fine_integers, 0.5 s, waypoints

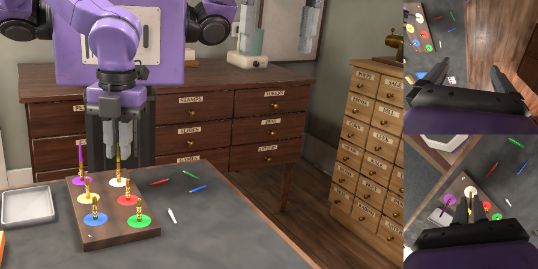R 483 -22 883, 0 0 -100, 38 92 0, 16. L 550 238 1091, 0 0 -100, 0 100 0, 94. Camera 1166 -35 1179, -91 23 -36, 22 97 5
48273,-2165,88306,6112,30805,-34,1613,54976,23756,109116,-6,-31413,-4,9400

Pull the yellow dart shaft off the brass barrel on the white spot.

48275,-2187,88356,22113,22352,-20,13,55007,23744,109130,-7,-31416,-1,9400
